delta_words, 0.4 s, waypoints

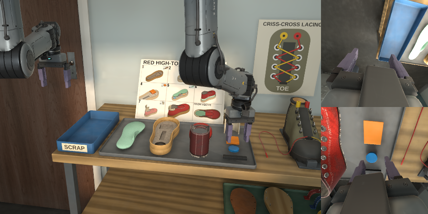R 291 492 983, 0 100 0, 100 0 9, 58. L -424 322 1135, 0 100 0, 99 0 -17, 94. Base. Camera 548, 0 35 94, 100 0 0

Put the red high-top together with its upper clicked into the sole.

R left 10 down 24 L right 0 B500500500
